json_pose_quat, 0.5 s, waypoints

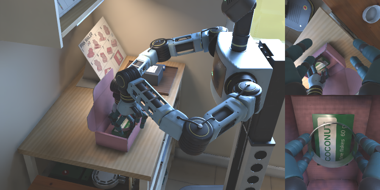R 518 -50 43, -5 -10 -99, -93 36 1, 74, tips 19 -45 131, 19 46 131, -19 47 131, -19 -45 131. L 485 205 236, -1 -1 -100, 90 44 -1, 69, tips 19 43 129, 19 -43 129, -19 -43 129, -19 43 129. Base. Camera 467 1172 1062, -3 -82 -58, -100 2 1
{"right": {"position": [0.518, -0.050, 0.043], "rotation": [0.047, 0.566, -0.823, 0.028], "gripper": 0.074, "thumb": [0.019, -0.045, 0.131], "index": [0.019, 0.046, 0.131], "middle": [-0.019, 0.047, 0.131], "ring": [-0.019, -0.045, 0.131]}, "left": {"position": [0.485, 0.205, 0.236], "rotation": [0.000, -0.529, -0.849, 0.008], "gripper": 0.069, "thumb": [0.019, 0.043, 0.129], "index": [0.019, -0.043, 0.129], "middle": [-0.019, -0.043, 0.129], "ring": [-0.019, 0.043, 0.129]}, "base": [0.000, 0.000, 0.000]}

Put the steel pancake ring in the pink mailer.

{"right": {"position": [0.519, -0.053, 0.040], "rotation": [0.044, 0.566, -0.823, 0.028], "gripper": 0.060, "thumb": [0.019, -0.029, 0.130], "index": [0.019, 0.020, 0.129], "middle": [-0.019, 0.020, 0.129], "ring": [-0.019, -0.019, 0.128]}, "left": {"ring": [-0.019, 0.044, 0.129]}}
